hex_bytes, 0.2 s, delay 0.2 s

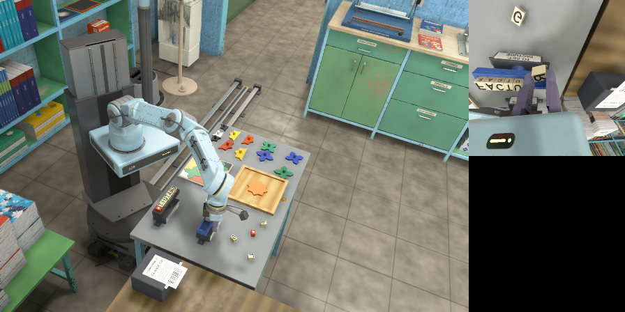R 50 1040 832, 2 100 -7, -3 -7 -100, 20. Base. Camera 1140, 7 65 75, 99 -11 0

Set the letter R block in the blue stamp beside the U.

7E277A7BB7E5859327DB5800800800
